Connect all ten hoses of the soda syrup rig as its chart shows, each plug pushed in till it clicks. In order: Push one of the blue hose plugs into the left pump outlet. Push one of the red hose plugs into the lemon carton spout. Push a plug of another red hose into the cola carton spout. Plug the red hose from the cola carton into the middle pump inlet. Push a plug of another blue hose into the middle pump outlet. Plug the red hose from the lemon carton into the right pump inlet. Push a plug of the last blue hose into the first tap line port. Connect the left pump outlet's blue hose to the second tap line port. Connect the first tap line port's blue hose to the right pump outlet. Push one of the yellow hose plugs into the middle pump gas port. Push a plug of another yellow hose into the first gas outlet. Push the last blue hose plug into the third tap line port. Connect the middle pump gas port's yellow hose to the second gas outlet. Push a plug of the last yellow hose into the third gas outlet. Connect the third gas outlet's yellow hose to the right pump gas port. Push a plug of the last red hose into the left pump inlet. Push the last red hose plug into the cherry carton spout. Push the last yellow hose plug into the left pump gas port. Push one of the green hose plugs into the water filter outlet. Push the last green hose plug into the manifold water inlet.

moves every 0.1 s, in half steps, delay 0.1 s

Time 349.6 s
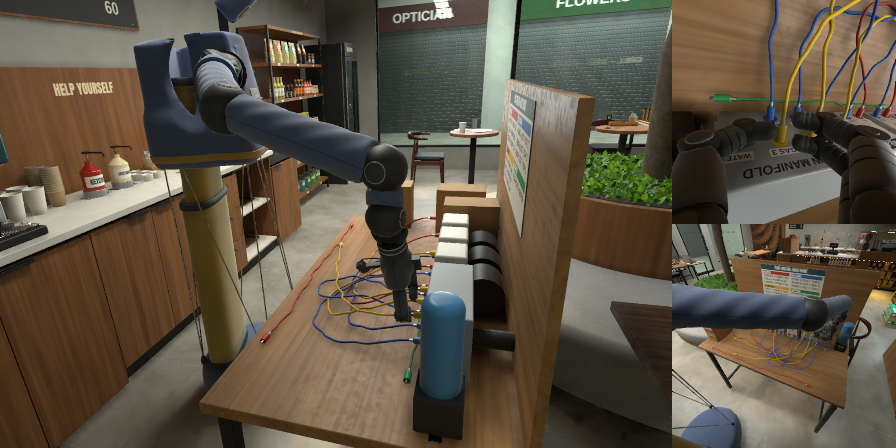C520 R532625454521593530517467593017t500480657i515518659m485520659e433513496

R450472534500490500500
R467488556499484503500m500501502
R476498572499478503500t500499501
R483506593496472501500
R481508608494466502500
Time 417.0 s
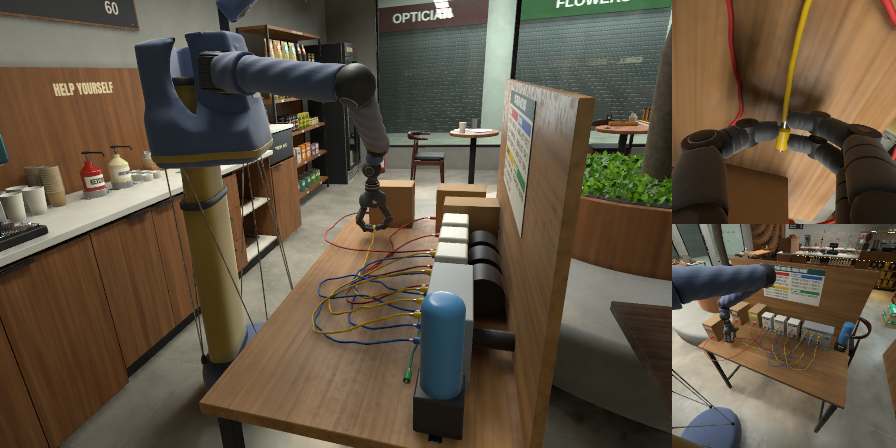C520 R530652647502600506400502504007t500483658i515512659m485514659e510506553

R498464501t500519488i500484491m500484492e498476492
R500450500500502500500e498466492
R504448492500508500500t500519488m500484492
R507456483498516501500
R513468473498524501500i500484491
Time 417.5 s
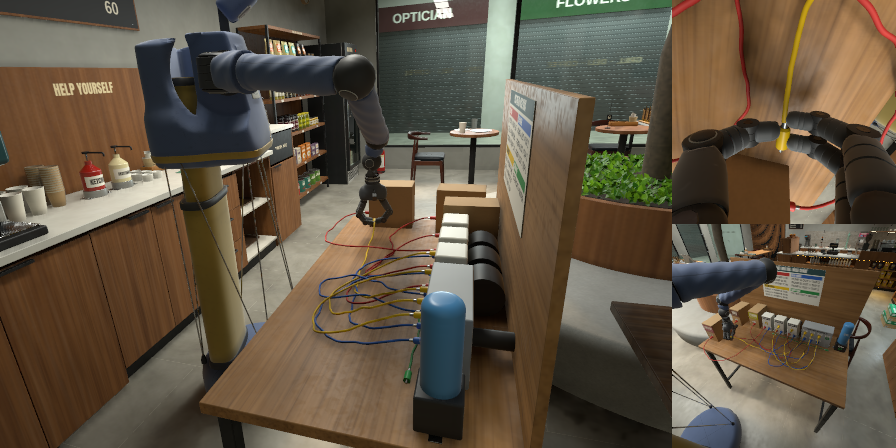C520 R530643646502600507400502506006t500484658i515512659m485514659e509500550

R518478463500532500500
R522484451500540500500
R526482444500548500500
R529480439500552500500e467488460
R532480434498556501500
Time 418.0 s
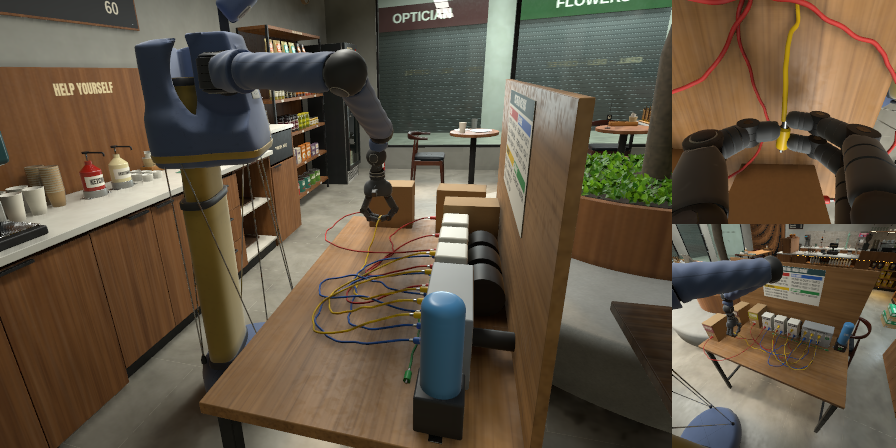C520 R535637635504600506407502537006t500485658i515511659m485514659e503497541

R531482432498556501500
R531484432498558501500
R531484432499558498500
R531484432499556498500
R533482431497556499500e470498470
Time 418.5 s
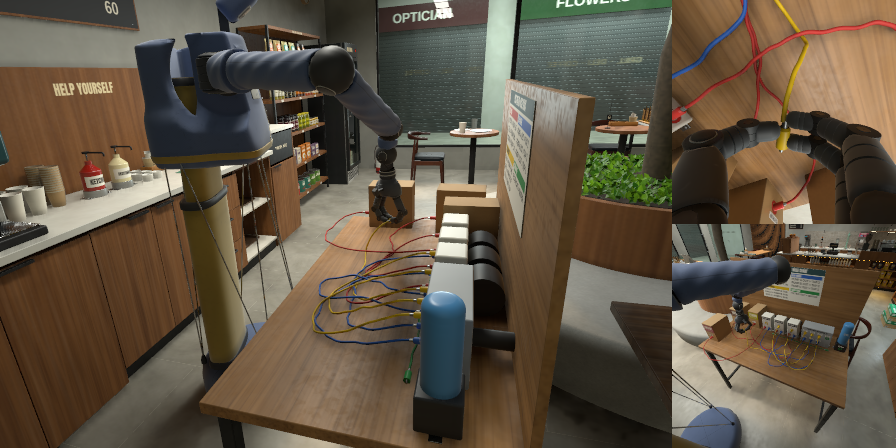C520 R544633617506600503437501578006t500485658i515512659m485514659e494495531

R532482434498558501500e476492476
R532482434498558501500e476492476
R532484434499556498500e477500480
R530482436497552499500e479498481
R528482443497548499500
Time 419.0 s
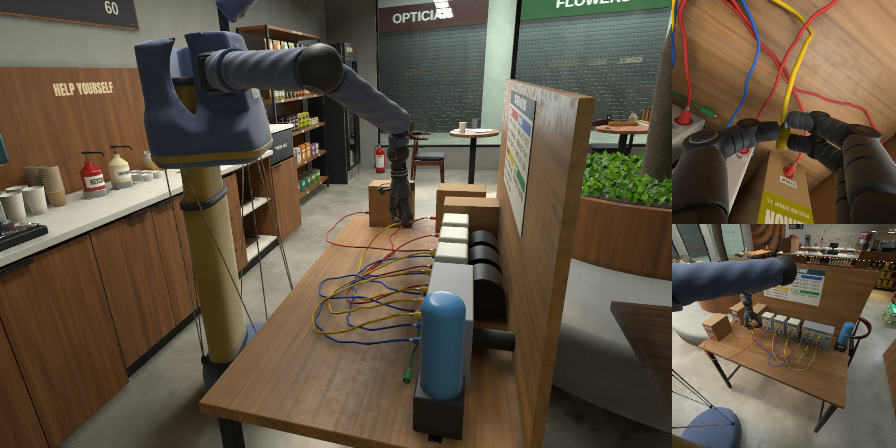C520 R553629598507600500484501599006t500485658i515512659m485514659e487494524

R527488452498542501500
R527498458500534500500
R534512466499524498500
R539526471499516498500
R540536479
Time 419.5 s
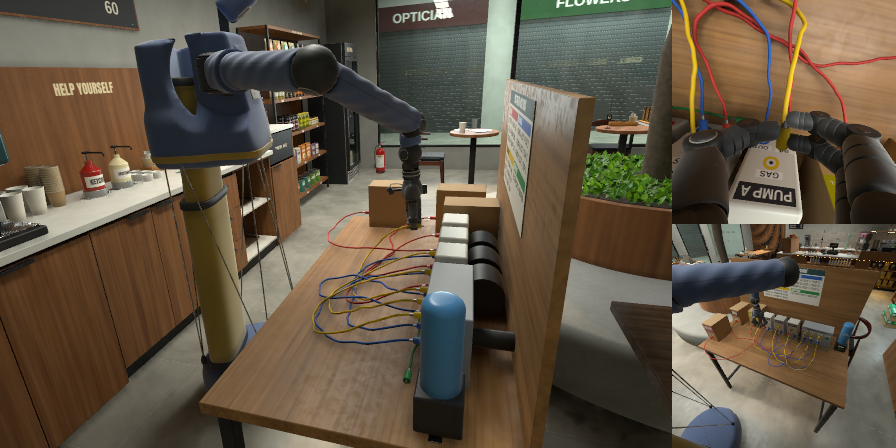C520 R562629586506600497519501598006t500485658i515512659m485514659e485495523

R538536486e524520522
R525526494
R514514498
R504504499
hold
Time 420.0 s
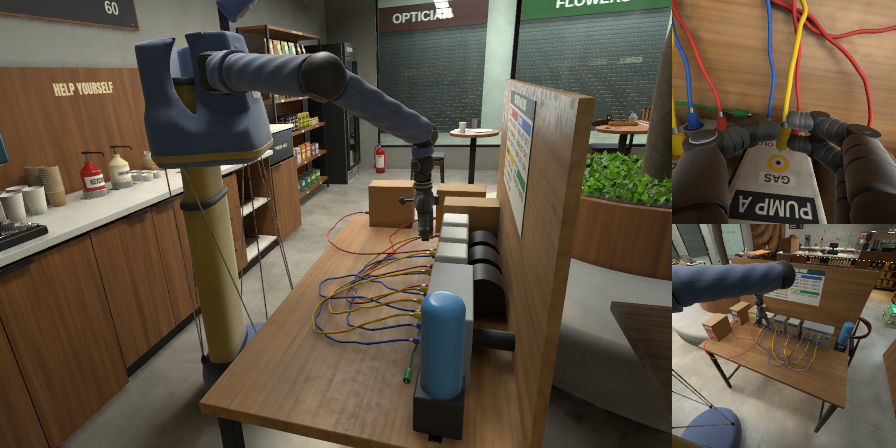C520 R570637582506600497522502597006t500485658i515512659m485514659e489499527

R499496503
hold
R499496503500502500500
hold
hold
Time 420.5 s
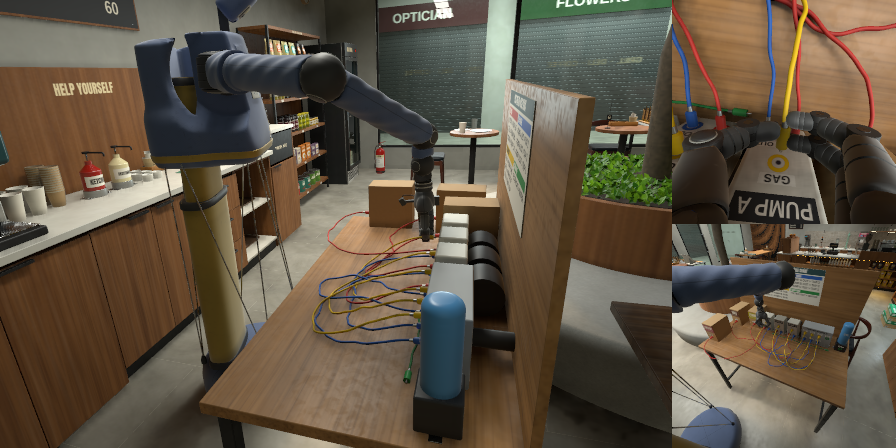C520 R571637582507600497523501597006t500485658i515512659m485514659e489499527

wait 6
R500496500
R506494498500498500500
R511494496
R515494495500498500500
R515496495
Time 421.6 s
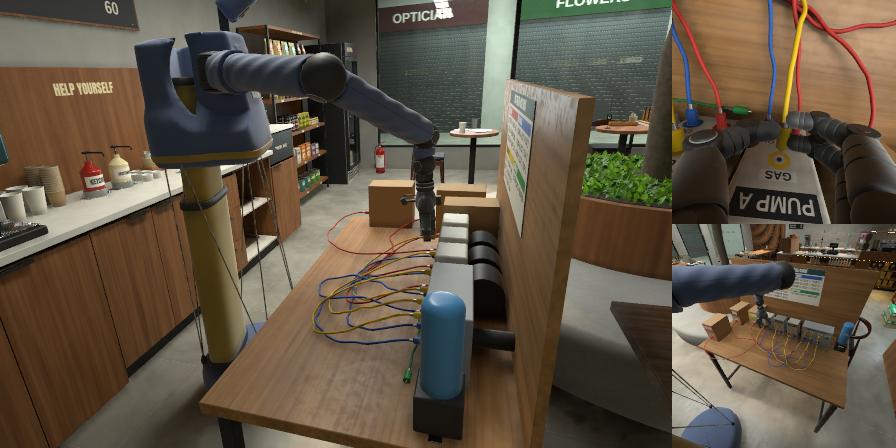C520 R572637581507600497522501598006t500485658i515512659m485514659e489499527

R514496498
R510496499
R506496498502500499500
R506496498506500498500
R506496498508500498500
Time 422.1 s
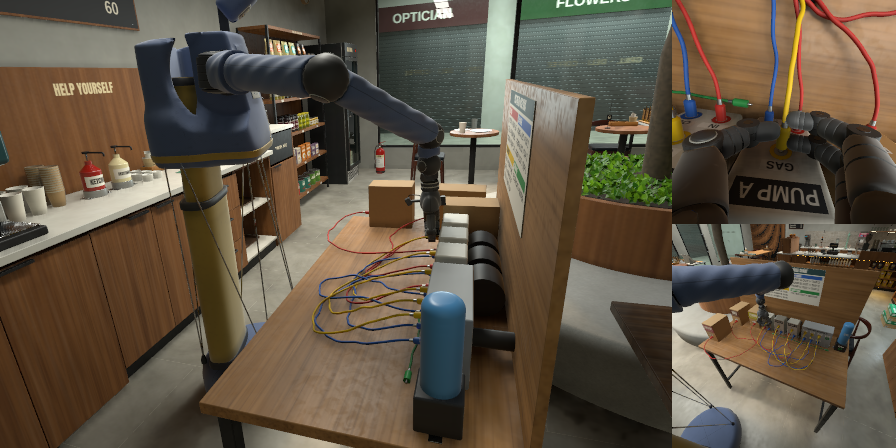C520 R575637580506600498522501598006t500484658i515512659m485514659e490500528

R510496497508500498500
R512496498507500496500
R514496498509500495500
R515496495510500497500
R515494495508500498500
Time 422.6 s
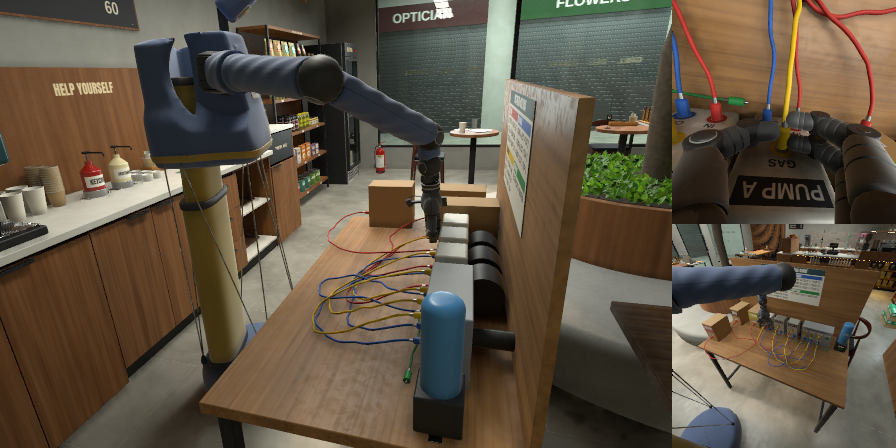C520 R576637580509600504521494598006t500484658i515512659m485514660e487501525

R512496498506500498500
hold
hold
hold
R508496500m500483491
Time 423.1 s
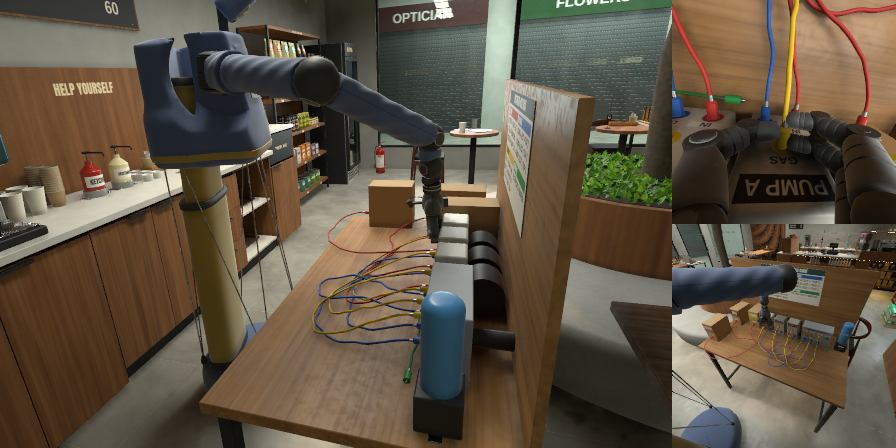C520 R577637579510599509521490597006t500485658i515512659m485514660e486501524

R504496501t500513492i500490494m500489494
R503496501t500501498i500502498m500501498
R500496500t500492500i500511500m500509500
Rt500490501i500512501m500510501
R499496503t500490501i500511501m500509501
Rt500496501i500504501m500507501
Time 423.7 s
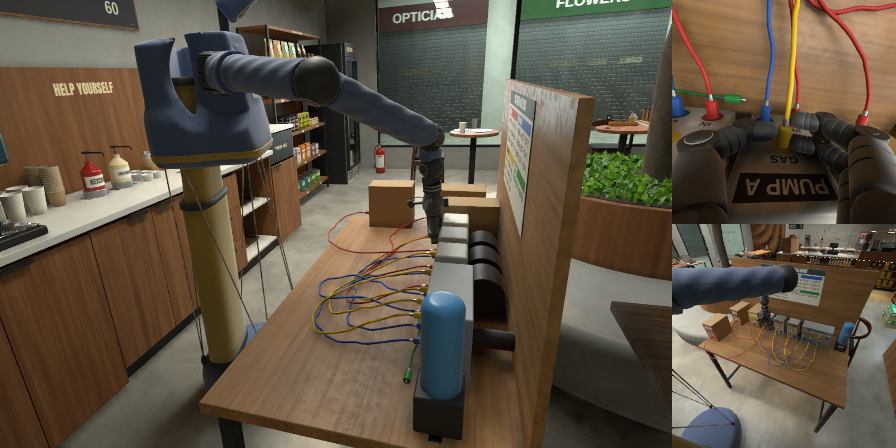C520 R578637579510599509521489597019t500479658i515520659m485520659e485501523

hold
Rt500501500
Ri500499500m500499500
R496496501m500497500
R494490502
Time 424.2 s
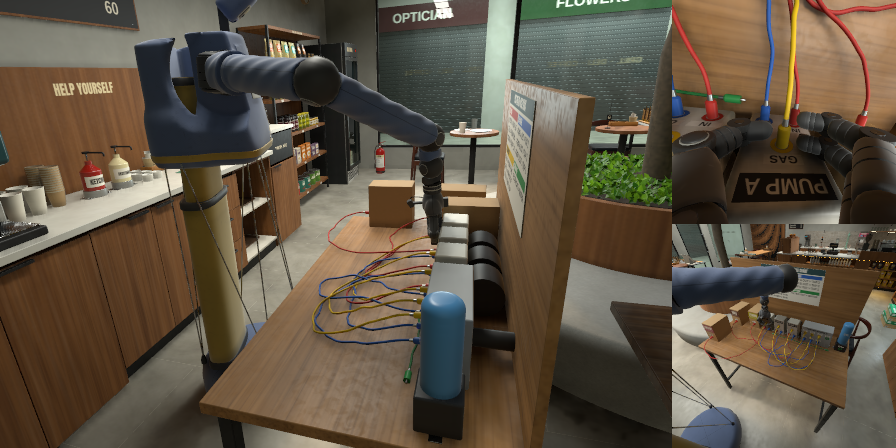C520 R578637579510599509521489597028t500475658i515524660m485526660e485501523

R492480502e499490498
R487464500e494478494
R484448495e485478486
R478430484e471474475
R469420476e463470470
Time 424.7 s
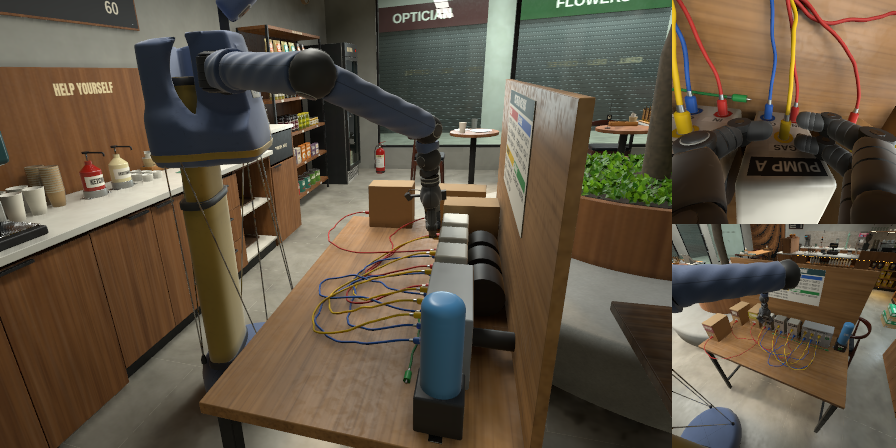C520 R575629578510599509521489597026t500475658i515523660m485524660e483497521

R467410460
R462416447
R461434428499502503500
R461452414
R461470395497502503500e439486465
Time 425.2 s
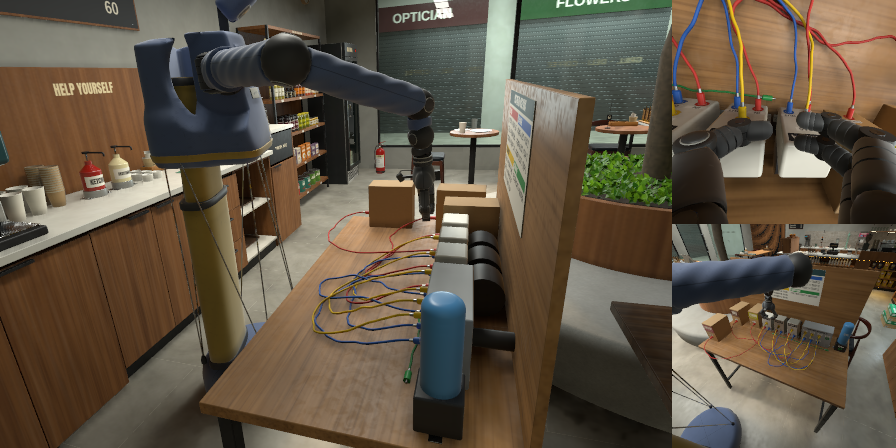C520 R566610564510599508522490597026t500475658i515523660m485524660e469489510

R459480383497502503500e440488468
R459488376497502503500e440496470
R457492377496504501500e436504470
R457502377e442510476
R457508377496502501500e450508480
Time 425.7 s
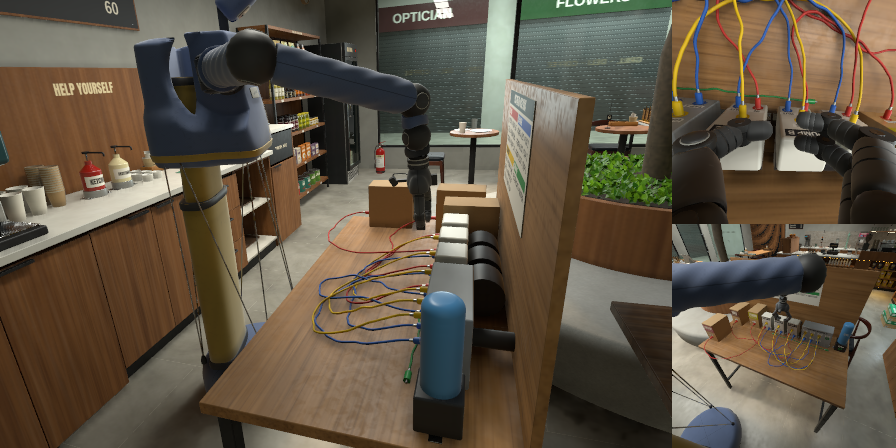C520 R557607532509599506524492597026t500475658i515523660m485524660e451487501

R457512377496502501500e455508483
R458514379496504501500e460510485
R457516377494504502500e467510487
R458518379e474508491
R458518379496502501500
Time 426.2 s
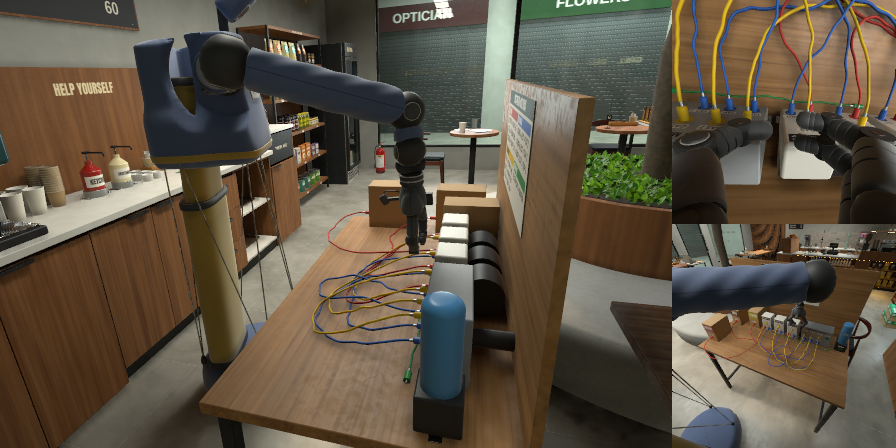C520 R547611499508600504526494596026t500475658i515523660m485524660e437488496

R458518379496502499500
R458522379494502500500
R459526381494504502500
R462532384
R460538385496502499500e523516507
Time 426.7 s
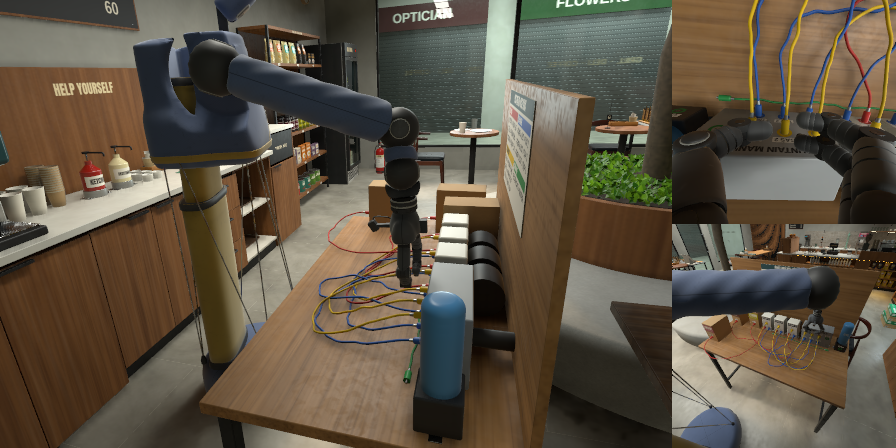C520 R537618467507600501528497596026t500475658i515523660m485523660e432491494

R461542389496502499500e530518509
R463544396494502500500e540522513
R471546413494502500500
R480544429496502499500
R490558455
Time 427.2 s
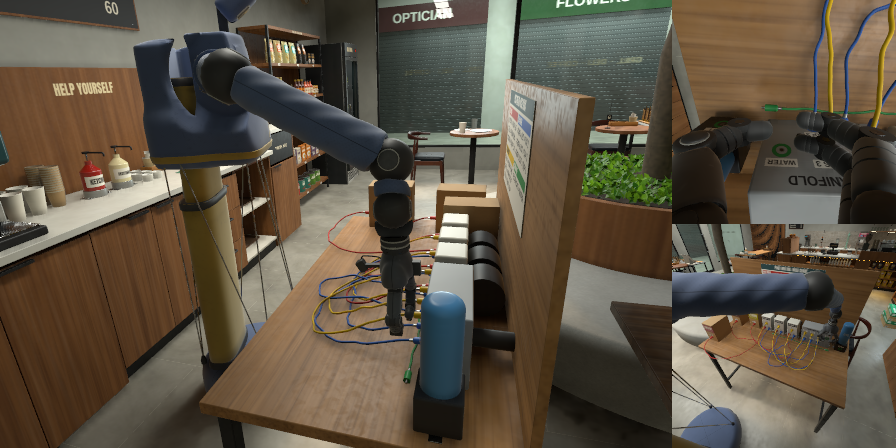C520 R528630439507600499530499595026t500475658i515523660m485523660e437496496

R498568473
R504566492
R504556501
R503538503
R501522504
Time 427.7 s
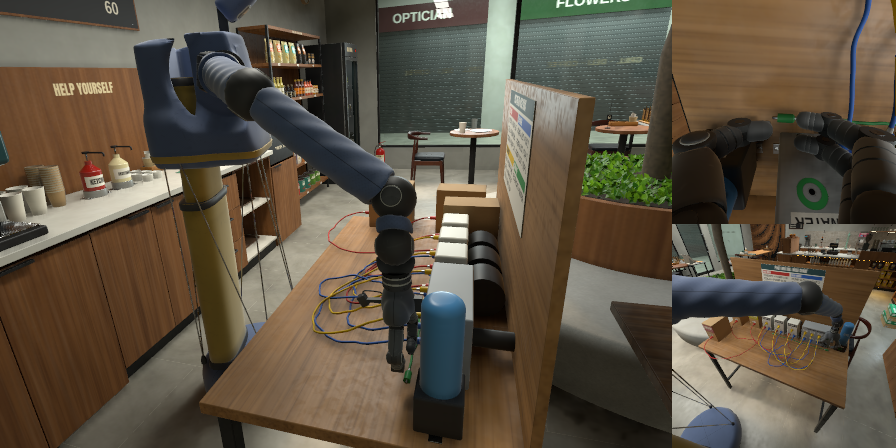C520 R529647433506600499530499595026t500475658i515523660m485523660e448506500

hold
hold
hold
R500500500498498501500
R501502496498494501500
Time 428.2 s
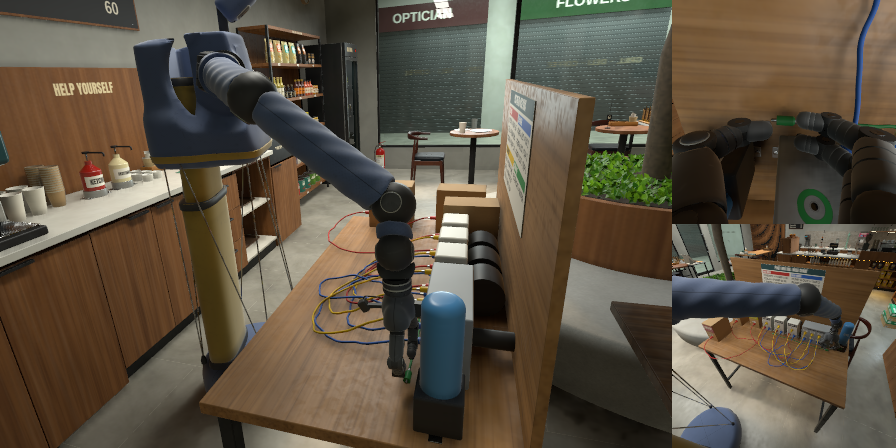C520 R529649433507600498530500595026t500475658i515523660m485523660e449508501

R501508489500486500500
R501512483500482500500
R502518485499482498500
R501520489497486499500
R496522495
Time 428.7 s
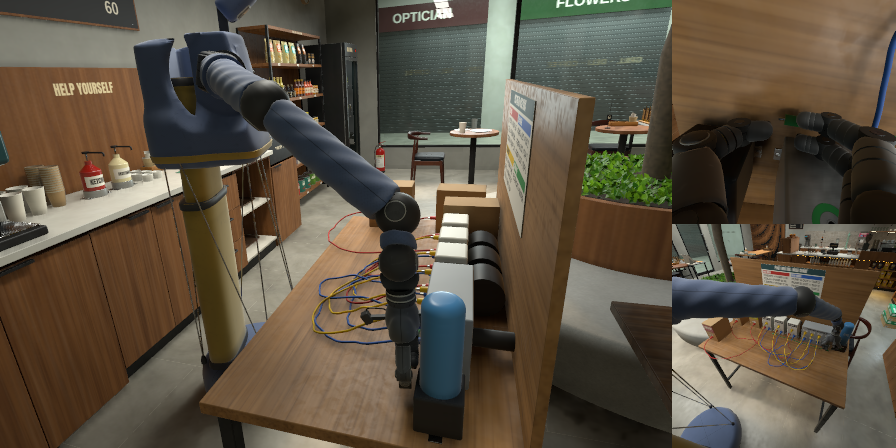C520 R530654429507600499517500598026t500475658i515523660m485523660e455513505

R496520501
R484512503
R473502500
R456496495
R448496495
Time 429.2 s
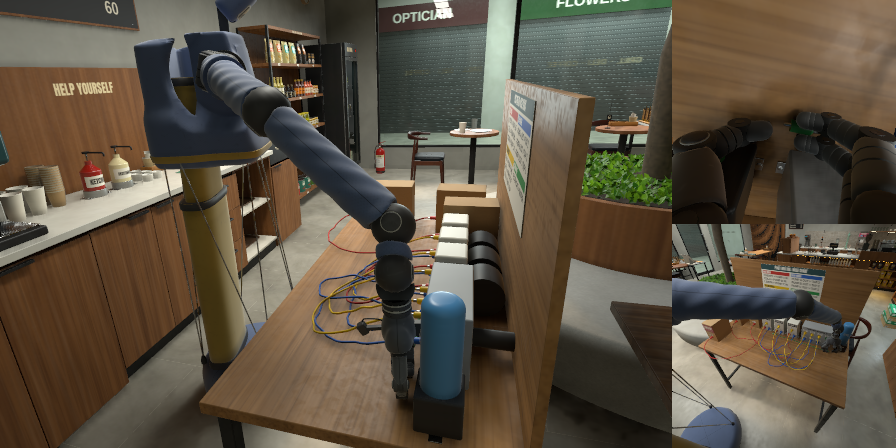C520 R527658428507600498516501599026t500475658i515523660m485523660e455517506

R441496491
R441496493
R446496494
R453494496e483502493
R468488499e495502497
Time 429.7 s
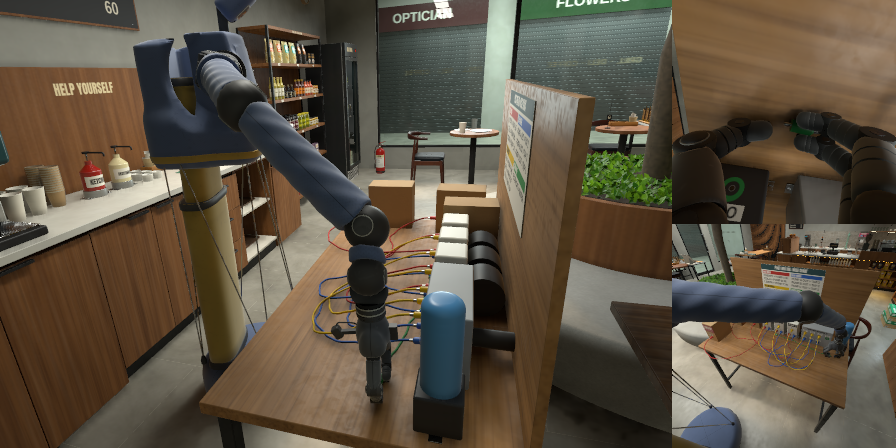C520 R514658426507600498516501599026t500475658i515523660m485523660e443512499

R482480502e502502499
R490468503e503494501
R494458502
R499460504
R497470503
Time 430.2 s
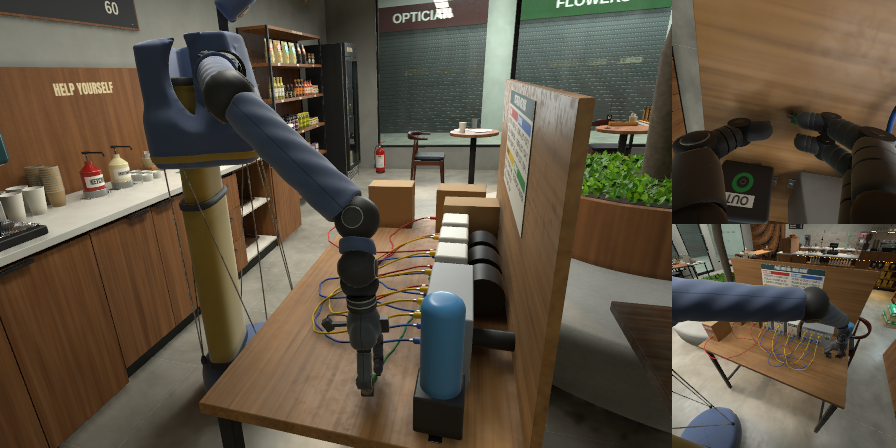C520 R511652425507600498516501599026t500475658i515523660m485523660e437507496

R497484503
R499492503
hold
hold
hold
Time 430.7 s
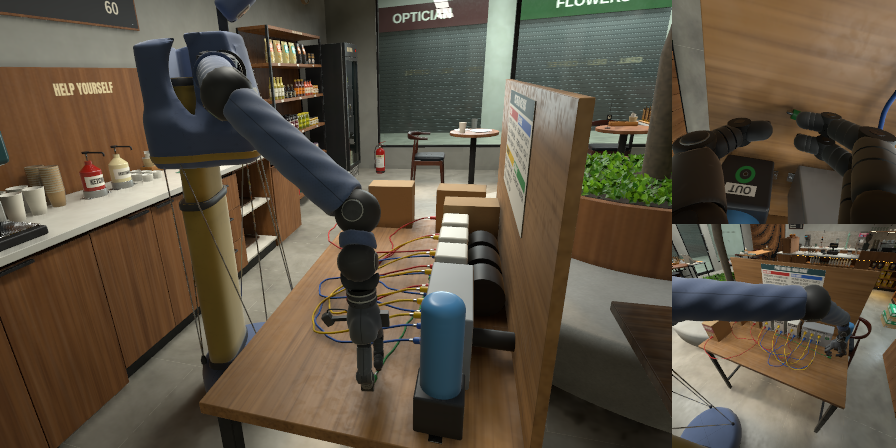C520 R511650425507600498516501599026t500475658i515523660m485523660e436505496

hold
R497494503
hold
R497494503
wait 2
R497494505500504500500t500501500i500499500m500498500
R499494504500508500500t500507496i500494497m500493497
R500492506500514500500t500502499i500498499m500498499
R498490507500522500500t500508496i500493497m500493497
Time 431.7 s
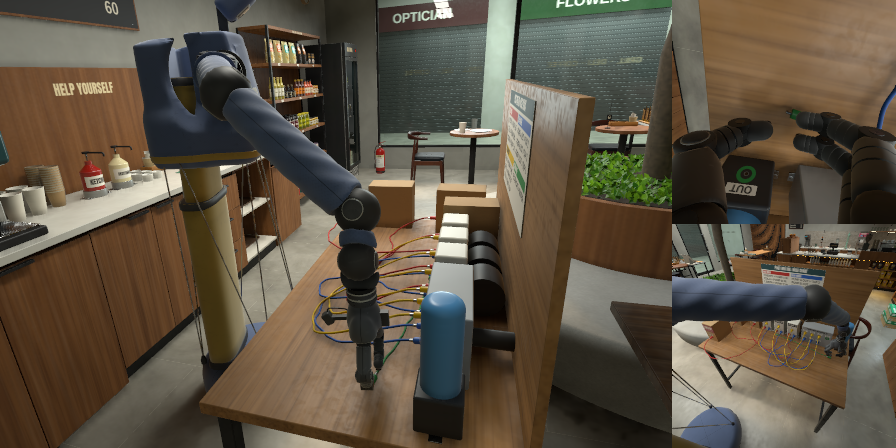C520 R511649425507600498518501598023t500477658i515522659m485521660e435505496

R499488509500532500500t500499503i500500502m500501502
R500488508500538500500t500502500i500498500m500497500
R501486510500546500500t500497503i500502502m500503502
R502486512500552500500
R500484513500556500500
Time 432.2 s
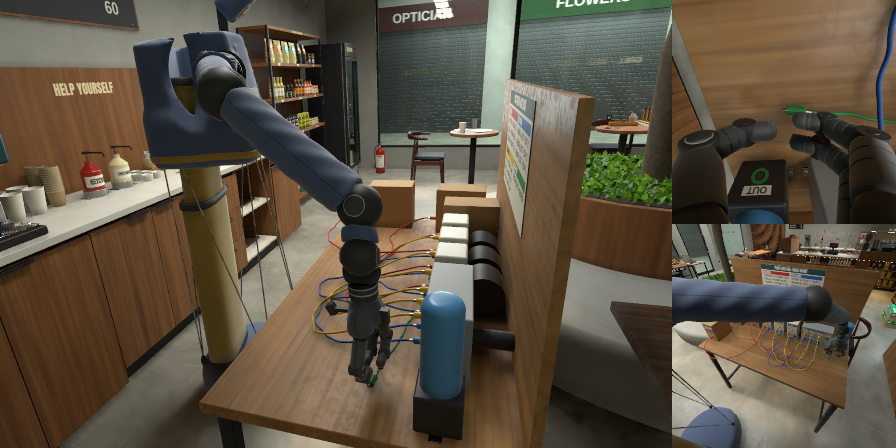C520 R511647427506600496546501589015t500480657i515519659m485518659e433505495

R500484513500558500500
R500484513500558500500
R502486514501556502500e528508510
R502486512501556502500
R505482511500558500500
